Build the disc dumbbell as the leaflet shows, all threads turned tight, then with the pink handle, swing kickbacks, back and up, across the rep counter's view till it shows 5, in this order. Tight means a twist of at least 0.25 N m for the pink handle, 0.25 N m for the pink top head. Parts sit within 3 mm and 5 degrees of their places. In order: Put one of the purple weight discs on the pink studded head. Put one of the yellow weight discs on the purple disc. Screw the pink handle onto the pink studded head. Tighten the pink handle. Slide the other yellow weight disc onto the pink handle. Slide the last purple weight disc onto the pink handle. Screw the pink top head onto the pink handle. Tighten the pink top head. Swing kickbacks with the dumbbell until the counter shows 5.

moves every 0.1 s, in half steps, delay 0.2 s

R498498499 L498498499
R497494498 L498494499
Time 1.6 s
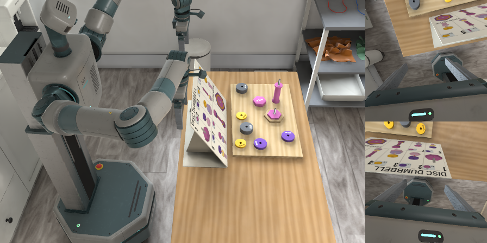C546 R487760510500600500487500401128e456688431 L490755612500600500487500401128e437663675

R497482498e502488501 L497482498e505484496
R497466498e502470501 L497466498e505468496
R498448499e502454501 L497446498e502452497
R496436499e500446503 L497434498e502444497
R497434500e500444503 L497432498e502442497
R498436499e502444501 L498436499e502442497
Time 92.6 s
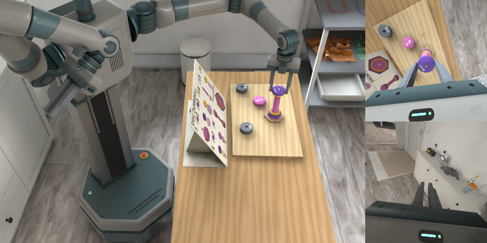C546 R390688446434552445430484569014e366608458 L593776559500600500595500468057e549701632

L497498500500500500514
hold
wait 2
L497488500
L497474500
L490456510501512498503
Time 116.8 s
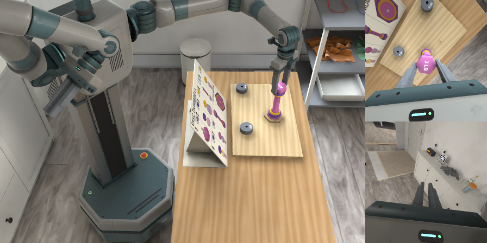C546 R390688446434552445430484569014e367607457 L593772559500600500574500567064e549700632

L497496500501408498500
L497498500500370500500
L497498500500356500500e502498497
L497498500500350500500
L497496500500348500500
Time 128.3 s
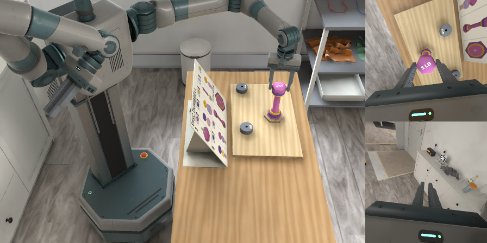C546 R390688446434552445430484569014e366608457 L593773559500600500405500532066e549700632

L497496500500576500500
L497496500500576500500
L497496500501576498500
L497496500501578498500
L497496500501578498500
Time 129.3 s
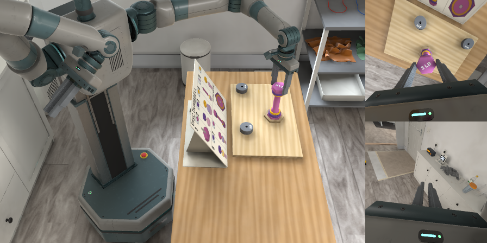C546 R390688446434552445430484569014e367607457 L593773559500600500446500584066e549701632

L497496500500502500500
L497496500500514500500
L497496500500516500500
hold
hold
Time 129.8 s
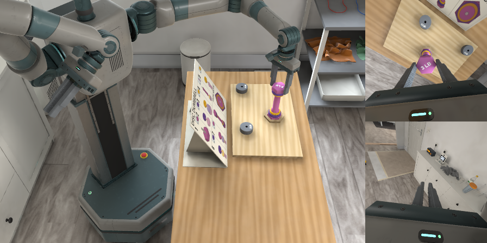C546 R390688446434552445430484569014e367607457 L593773559500600500442500582066e549701632

hold
hold
L497496500500512500500
L497496500500522500500
L497496500500528500500
L497496500500528500500
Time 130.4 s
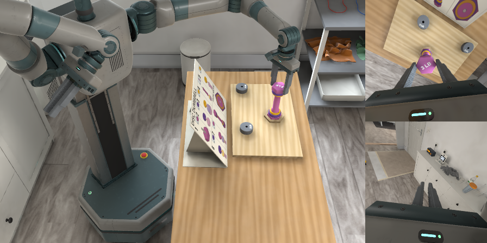C546 R390688446434552445430484569014e367607457 L593773559500600500447500585066e549701632

L497496500500522500500
hold
hold
hold
hold
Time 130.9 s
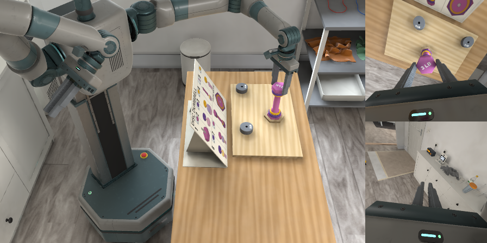C546 R390688446434552445430484569014e367607457 L593773559500600500458500591066e549701632

L497496500501506498516
hold
hold
L497496500500502500500
hold
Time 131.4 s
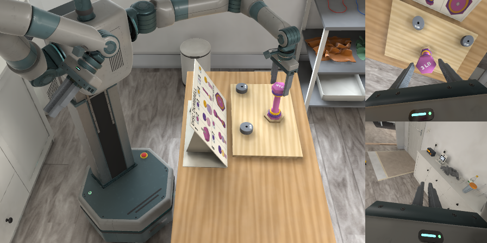C546 R390688446434552445430484569014e367607457 L593773559500600500460500591082e549701632

L497486500
L496472499499498502500
L492452501495484506500e502482501
L483438502492464514500
L463442512486440522500
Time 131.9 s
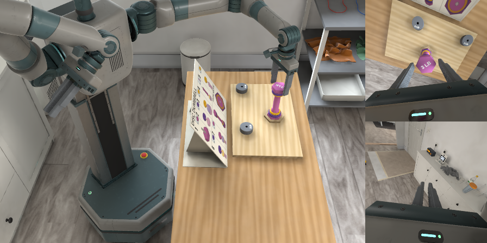C546 R390688446434552445430484569014e367607457 L593770559500600500459500591082e549700632

L443458522479420527500
L427476530470406530500
L421490531463398529500
L421498531458394526500
L427506530454394521500
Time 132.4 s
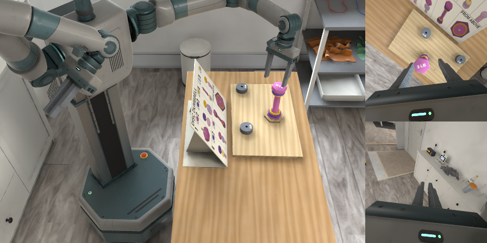C546 R390688446434552445430484569014e367608457 L585762562488598484423502564082e543698647

L438522526452392514500
L453536519451394508500
L474542511456406502500e410482595
L493542502460422497500e437492563
L505542496466434495500
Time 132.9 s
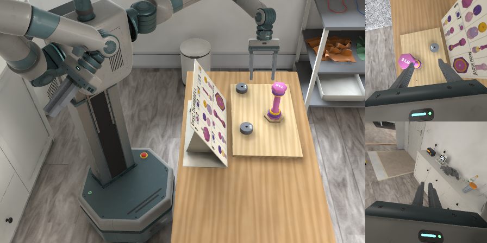C546 R390688446434552445430484569014e367608457 L573767567504587451400502495082e523695673

L513538492470442493500
L514534491474448491500
L514528491478452489500
L514524491481456488500
Re503502500 L516522492481456488500e509536492
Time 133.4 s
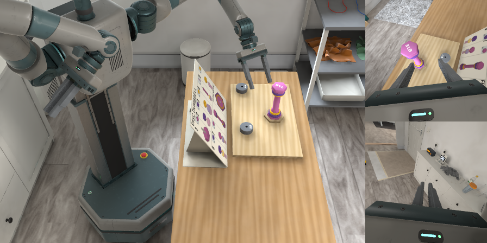C546 R390688446434552445430484569014e367607457 L576775567532575442412501452082e518696677

L519524492482456487500e515540484
L523524493482452484500
L526524492483450482500
L525520494483454482500
L522514494486462485500
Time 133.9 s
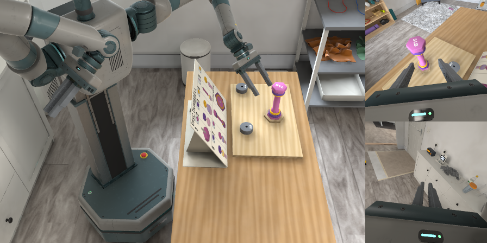C546 R390688446434552445430484569014e367608457 L580782566555565448431501428082e522702674

L514508495488472489500
L507502498493484492500
L500500500
hold
hold
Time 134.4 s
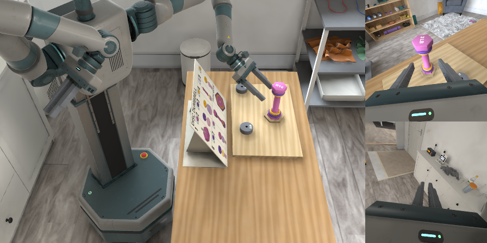C546 R390688446434552445430484569014e367608457 L584785565571556457448500414082e529703666

hold
hold
L510508493500502500493
L525518484500502500486
L546536469500504500500
Re504500501 L561548459502506501494e548508436
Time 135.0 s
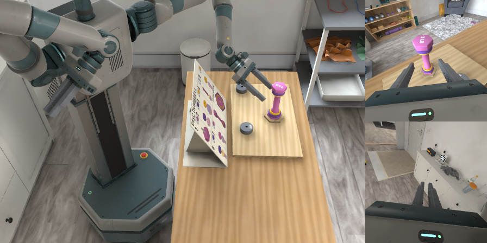C546 R390688446434552445430484569014e367608457 L584785564571556457448500414068e531703665

L565552457502506501500
L560548460502506501500
L544538468500506500500
L527522481
L513510490
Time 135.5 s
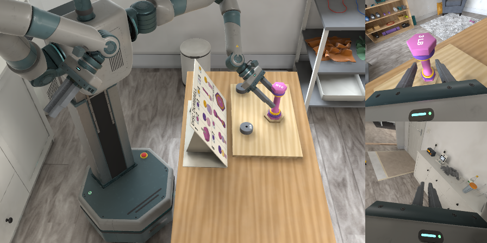C546 R390688446434552445430484569014e367607457 L596795557569556455445500416062e539705653

L506504495
hold
hold
hold
L498498499500500500478
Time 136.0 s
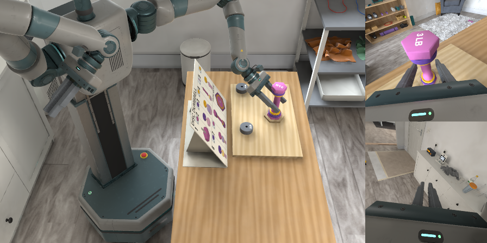C546 R390688446434552445430484569014e367607457 L599797555569556454444500417062e540705651

L497496500
hold
L497496500
hold
L497498500500500500460
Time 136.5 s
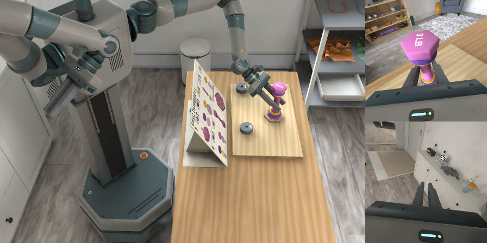C546 R390688446434552445430484569014e367607457 L599797555569556454444500417040e540705651

hold
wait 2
L497492500
L497482500
L497468500
L497452500
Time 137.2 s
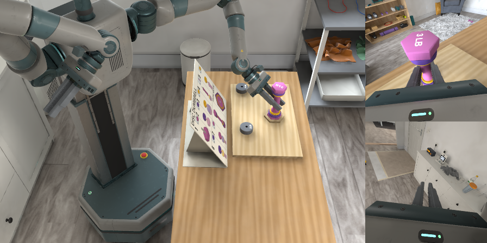C546 R390688446434552445430484569014e367607457 L599797555569556454444500417027e540705651

L497438500
L496434499
L496448499
L496460499
hold
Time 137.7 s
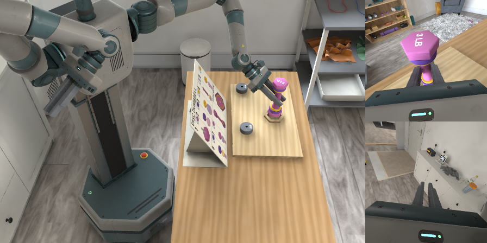C546 R390688446434552445430484569014e366607457 L599790555568557454444500417027e538703655

L497480500
L494486501
hold
hold
hold
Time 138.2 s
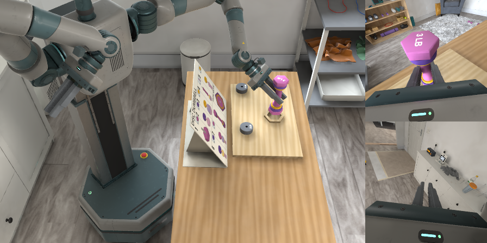C546 R390688446434552445430484569014e367607457 L599787555568556454444500417027e537703656

hold
L498480483
L499468462
L502446428
L504432402
L505420381e549484412
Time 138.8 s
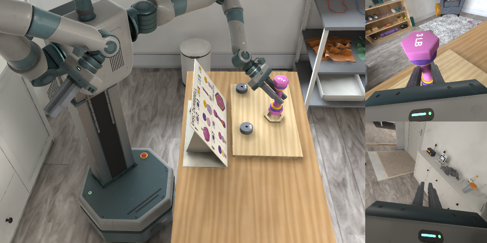C546 R390688446434552445430484569014e367607457 L600785552568557454444500417027e539703653

L507416372
L508410370
L508410370
Re504502498 L506410369e541468386
L505410371e536462387
